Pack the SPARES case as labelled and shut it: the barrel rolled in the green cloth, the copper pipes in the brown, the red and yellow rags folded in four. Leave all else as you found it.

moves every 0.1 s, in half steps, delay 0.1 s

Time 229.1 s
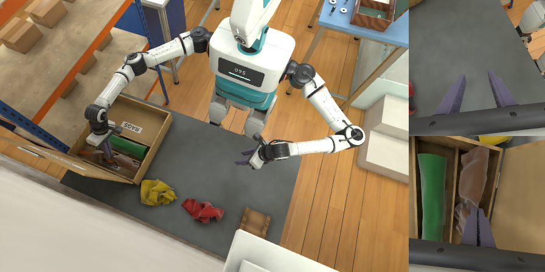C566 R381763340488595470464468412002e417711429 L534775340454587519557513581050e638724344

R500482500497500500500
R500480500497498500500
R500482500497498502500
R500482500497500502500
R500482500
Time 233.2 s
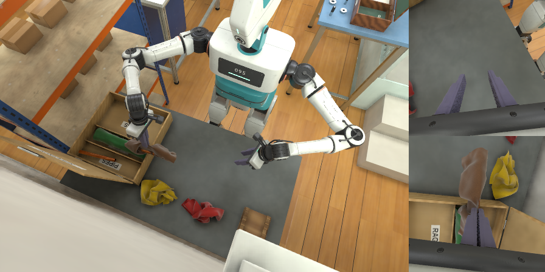C566 R429747346492598480463478410002e416705429 L534775340454587519557513581050e638724344

R553500506505500497500
R555498508507500495500
R555498508508500497500
R553498506506500498500
R553498506505500497500e512486482
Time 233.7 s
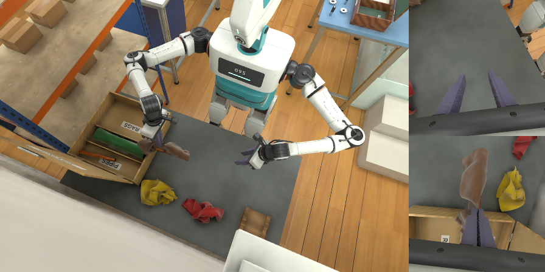C566 R444747348494599486463485408002e419704423 L534775340454587519557513581050e638724344

R553498506505500497500e511480485
R553498506506500498500e515482480
R553498506508500497500e515488480
R553500506507500495500e517486478
R550504504505500497500e518478480
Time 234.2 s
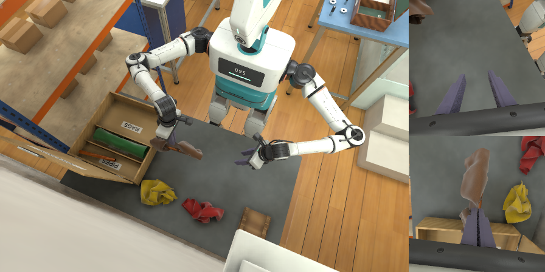C566 R459747349497600491462491408002e423700418 L534775340454587519557513581050e638724344

R548508502506500498500
R547510501505500497500
R544512500505500497500
R544512500505500497500
R544512500506500498500
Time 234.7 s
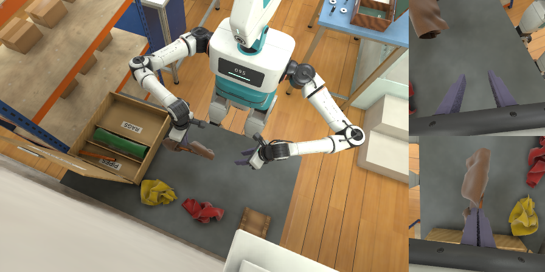C566 R472749350499600496462496408002e428698412 L534775340454587519557513581050e638724344

R547512501506500498500
R544514500
R528520502502500499500
R514526502
R507528503
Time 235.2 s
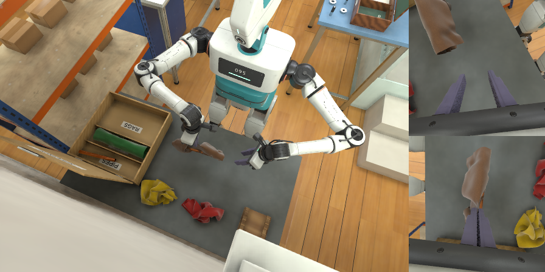C566 R482754350500600500462500408002e433700406 L534775340454587519557513581050e638724344

R508530504
R508530504
R507530503
R507530503
R508526504
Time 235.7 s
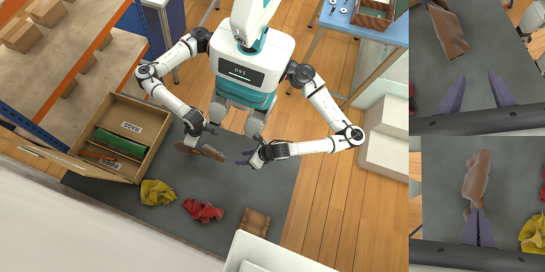C566 R484763351500600500462500408002e433704405 L534775340454587519557513581050e638724344

R506516501
hold
hold
hold
hold
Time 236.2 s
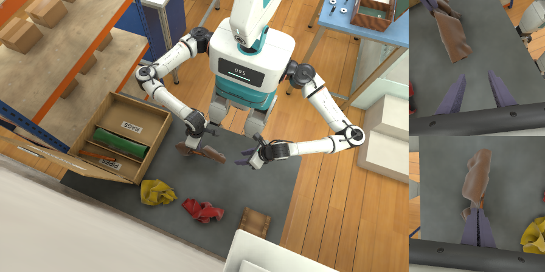C566 R485766351500600500462500407002e433706405 L534775340454587519557513581050e638724344

hold
hold
R500510500
R500522500
R500528503
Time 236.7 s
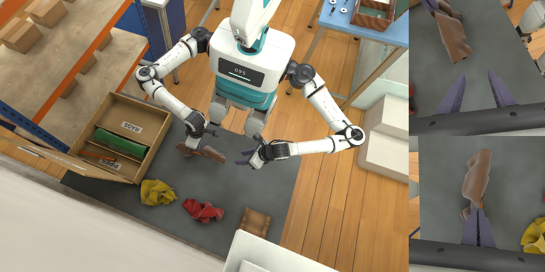C566 R485768351500600500462500408002e433707405 L534775340454587519557513581050e638724344

R500526500
R500526500
R500526500
R500526500
R499526498502500499500
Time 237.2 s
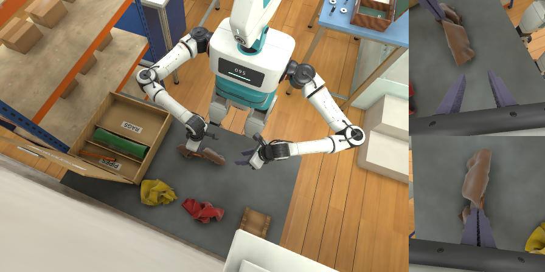C566 R485775351500600500462500408002e433710405 L534775340454587519557513581050e638724344

R495520489509500496500
R492512479517500493500
R490510473520500493500
R490512473520500493500
R492514479517500493500
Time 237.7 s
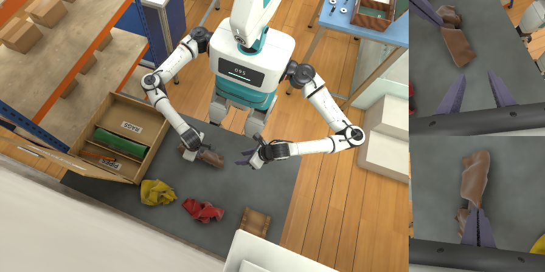C566 R483780346505599513462514408002e437713402 L534775340454587518557513581050e638724344

R493516483515500494500
R493516483514500495500
R492516481514500495500
R492518481512500496500
R494518482512498496500
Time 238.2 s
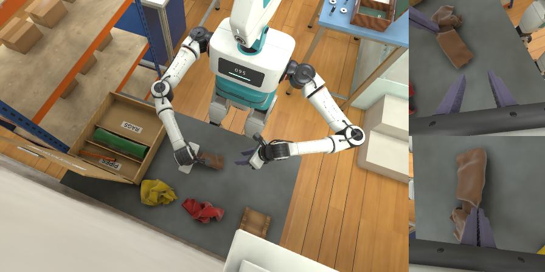C566 R481784341512595528464530412002e448716394 L534775340454587518557513581050e638724344

R494520485512500496500
R494522485509500496500
R494520487508500497500
R495516489506500498500
R498512494504500499538
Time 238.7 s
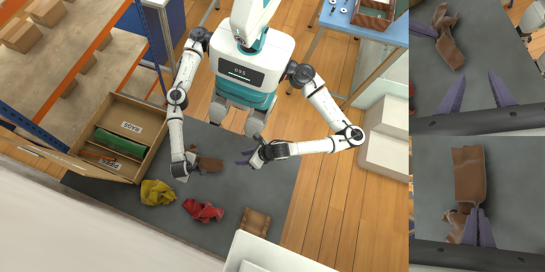C566 R479790337516591537465541415002e464719387 L534775340454587518557513581050e638724344

Re555500488
hold
hold
hold
hold
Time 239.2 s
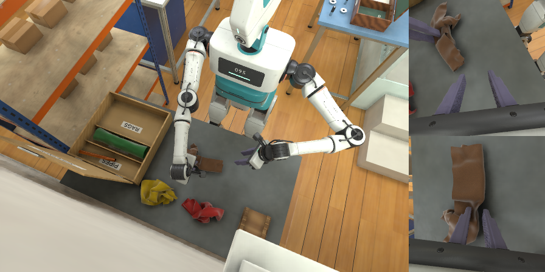C566 R479791337516591539466542416036e476719385 L534775340454587519557513581050e638724344

hold
hold
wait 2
R499496498e490498503
R498488497497500502500e445494509
R495478496492500503500e418488516 Le502492499
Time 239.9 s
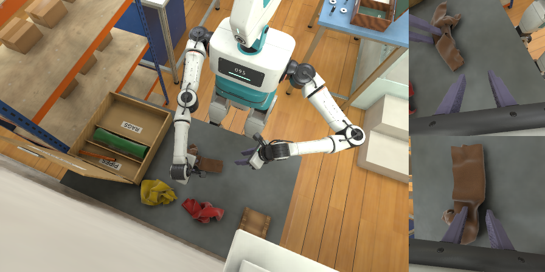C566 R479791337516591538465542416040e475719385 L534775340454587519557513581050e638724344

R493472497490500503500e427484518
R495466493488500504500
R494464492486500505500
R493462493486500505500
R492460499486500505540
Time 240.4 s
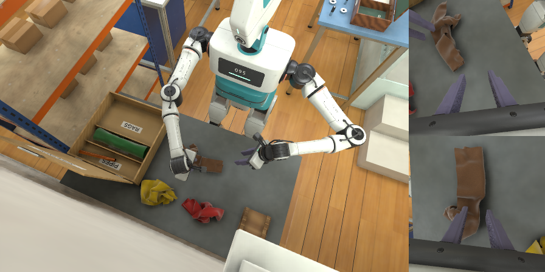C566 R477783335512595529464531412040e457714390 L534775340454587519557513581050e638723344

R489458513485500506540
R484454529485500506540
R482452537486500505540
R484450536486500505540
R484452533486500505540
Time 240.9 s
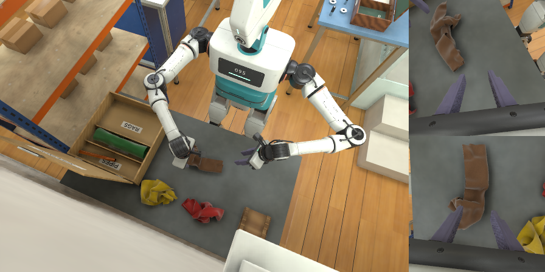C566 R474771340506599514463515409072e440707399 L534775340454587519557513581050e638723344

R483452534486500505538
R483452534486500505500
R485458530488500504500
R493476517494500502500
R499494506
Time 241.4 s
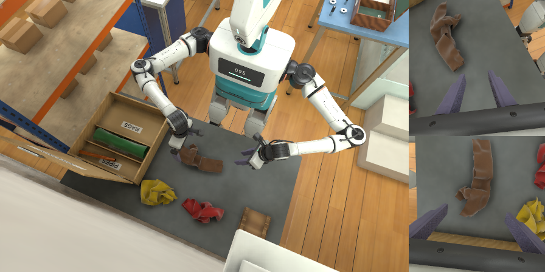C566 R469758349500600500462500407128e428701411 L534775340454587519557513581050e638723344

hold
R500500500501500502500
hold
hold
R506506498500486503493
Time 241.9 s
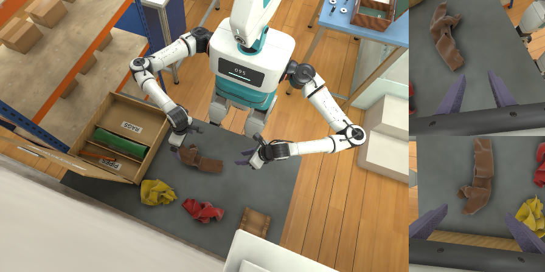C566 R469757350499600499462499407128e428700412 L534775340454587519557513581050e638723344

R512510499497474507487
R514512500496470508500
R516512498496468508480
R516512498497468510500
R514512500497470510493
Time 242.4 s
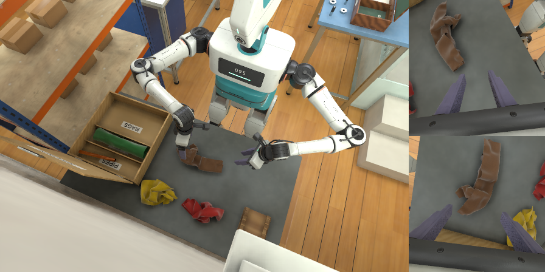C566 R472759349494600496483495402108e429701410 L534775340454587519557513581050e638723344

R514510500496470508500
R514512500496468508494
R516512498495468511500
R516512498497470510493
R516510498496470508500
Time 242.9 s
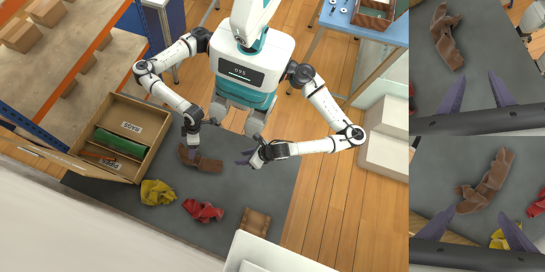C566 R476763349487599490514492401095e431701408 L534775340454587519557513581050e638723344

R514510500496470508494
R516512498497470510500
R517512496497470510493
R516510498496470508500
R514510500496468508493
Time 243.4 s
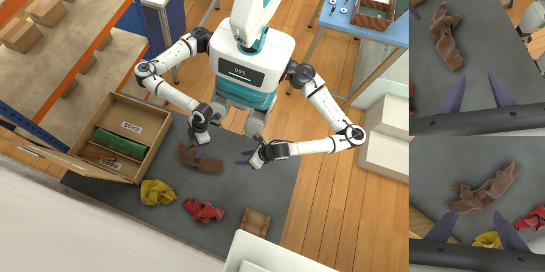C566 R481766348483597482542491410075e433701406 L534775340454587519557513581050e638723344

R516512498497468510500
R518512497497470510494
R518510497496470508500
R516510498496470508493
R516510498496470508500
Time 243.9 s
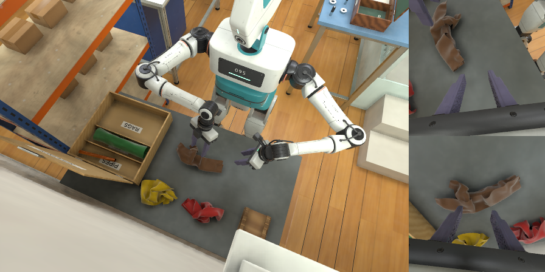C566 R485769348481595473568493427062e434702405 L534775340454587519557513581050e638723344

R518510497497470510494
R518512497497468510500
R516512498496468508493
R516510498496470508500
R516510498496472508500
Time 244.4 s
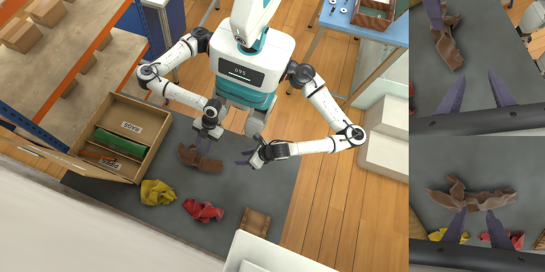C566 R490772347483592465587497450042e434702404 L534775340454587519557513581050e638723344

R512506499498482504500
hold
R500500500
hold
R500502500
R498514494
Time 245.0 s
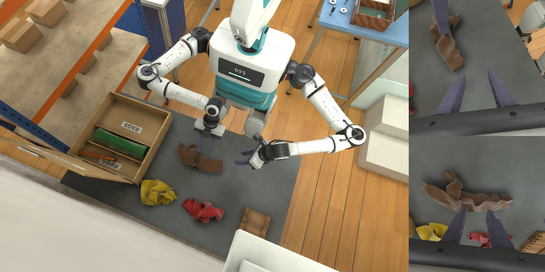C566 R492773347485591461593500462042e435703404 L534775340454587519557513581050e638723344

R495526489
R496532488
R496532488
R496532488
R496532488
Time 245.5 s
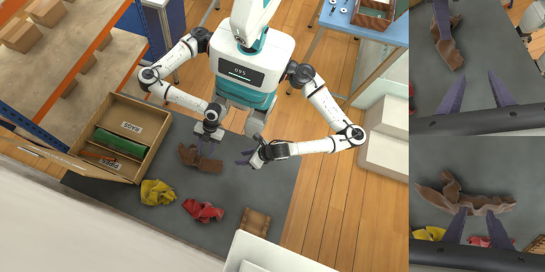C566 R491780345484591461593500462042e435706403 L534775340454587519557513581050e638723344

R496532488
R495530489500500500486
R497518492
hold
hold
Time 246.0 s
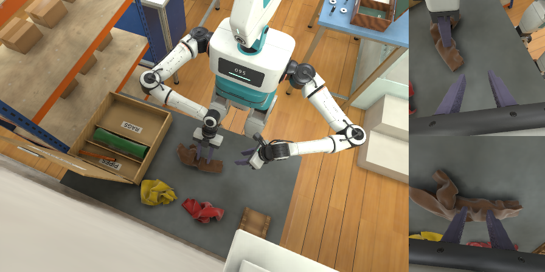C566 R490787342484591461593500462034e436710403 L534775340454587518557513581050e638723344

R500502500500500500490
R500502500500500500490
R500502500500502500496
hold
R499502498500500500500
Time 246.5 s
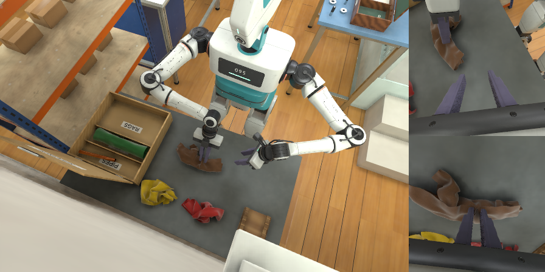C566 R490787342484591461592500462015e436710402 L534775340454587519557513581050e638723344

R499502498500500500493
R500502500500500500493
R500502500500500500495
hold
hold
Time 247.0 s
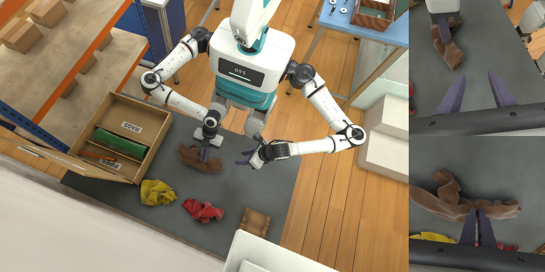C566 R490787342484591461592500462006e436710402 L534775340454587519557513581050e638723344

hold
hold
hold
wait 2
R498490497504498499500
R494480492508498497500
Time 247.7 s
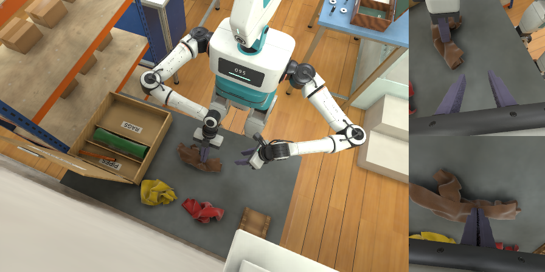C566 R490787342484591461592500462003e436710402 L534775340454587518557513581050e638723344

R492472486509500496500
R494472485511500495500
R492474479514500495500
R490476475515500494500
R489478471517500493500
